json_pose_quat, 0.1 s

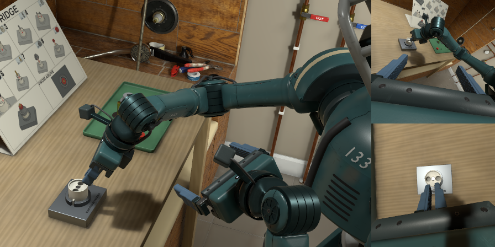R 547 -209 97, 45 -12 -88, -23 -97 1, 9. L 341 11 303, 36 -85 -39, -79 -50 35, 110. Base. Camera 495 687 870, -13 -81 -57, -99 9 9
{"right": {"position": [0.547, -0.209, 0.097], "rotation": [0.033, 0.964, -0.111, 0.240], "gripper": 0.009}, "left": {"position": [0.341, 0.011, 0.303], "rotation": [0.386, 0.772, -0.318, 0.393], "gripper": 0.110}, "base": [0.000, 0.000, 0.000]}

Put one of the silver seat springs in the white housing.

{"right": {"position": [0.550, -0.204, 0.096], "rotation": [0.031, 0.964, -0.111, 0.241], "gripper": 0.008}, "left": {"position": [0.340, 0.011, 0.303]}}
